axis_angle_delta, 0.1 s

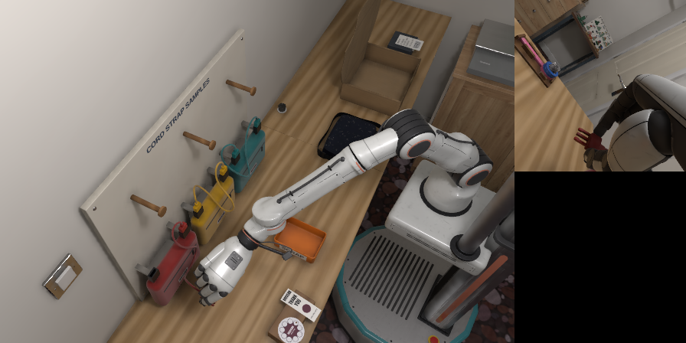R 490 734 167, 38 38 -84, -17 93 34, 10, tips 22 44 176, 22 87 178, 9 64 89, -15 61 79, -31 59 72. Camera 114 1022 1368, 34 -48 -81, -82 -57 0

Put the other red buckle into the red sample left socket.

position: 0.3 0.1 1.9; rotation: 0.29 -0.95 0.10 7.3; gripper: 0.0; thumb: 0.1 1.2 -0.3; index: 0.2 -1.3 -0.4; middle: 0.0 -0.1 0.0; ring: 0.0 0.0 0.0; little: 0.1 -0.1 0.0
